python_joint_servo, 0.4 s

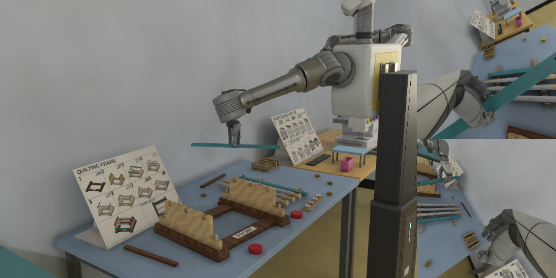R joints 63 106 -58 121 113 -49 -11, 534 -427 533, -1 0 -100, 77 64 0, 31, tips 15 27 134, 25 74 136, 6 74 136, -11 74 131. L joints 43 61 -57 121 63 -60 11, 561 208 282, -9 14 -99, -57 80 16, 26, tips 15 -27 134, 25 -69 135, 6 -69 135, -11 -68 131. Torso joints 932. Base. Camera -686 1620 739, 69 -69 -22, -71 -71 -3
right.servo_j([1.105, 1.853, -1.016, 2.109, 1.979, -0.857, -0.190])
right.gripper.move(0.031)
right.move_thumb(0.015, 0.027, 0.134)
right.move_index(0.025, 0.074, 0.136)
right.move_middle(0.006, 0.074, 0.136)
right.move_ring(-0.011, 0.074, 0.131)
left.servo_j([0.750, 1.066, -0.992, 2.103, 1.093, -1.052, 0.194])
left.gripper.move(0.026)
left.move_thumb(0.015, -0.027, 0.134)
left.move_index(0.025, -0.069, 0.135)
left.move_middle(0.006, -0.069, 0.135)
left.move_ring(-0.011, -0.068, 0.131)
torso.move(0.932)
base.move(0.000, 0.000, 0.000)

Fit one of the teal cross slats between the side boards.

right.servo_j([1.105, 1.851, -1.016, 2.108, 1.977, -0.857, -0.189])
left.servo_j([0.536, 1.312, -0.890, 2.261, 1.001, -0.972, 0.412])
left.gripper.move(0.011)
left.move_thumb(0.016, -0.044, 0.130)
left.move_index(0.024, -0.059, 0.132)
left.move_middle(0.006, -0.065, 0.134)
left.move_ring(-0.011, -0.064, 0.130)
